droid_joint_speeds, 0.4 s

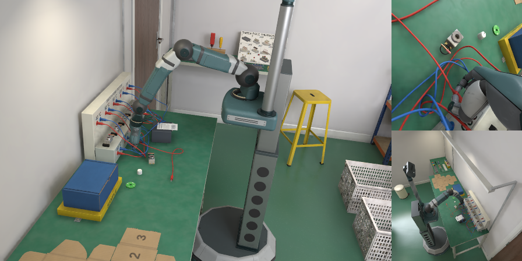R joints -19 64 88 17 -88, 593 150 837, 33 -52 -79, -12 80 -58, 1, tips 18 34 106, 19 54 109, 7 46 62. Torso joints 769. Base. Camera -4 1718 1824, 15 -87 -47, -97 -21 8

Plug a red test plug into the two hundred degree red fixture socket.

[0.02, 0.04, -0.05, 0.02, -0.01, 1.00, 0.000, 0.000, 0.000, 0.000, 0.000, 0.000, 0.000, 0.000, 0.000, 0.000, 0.000, 0.000, 0.000]
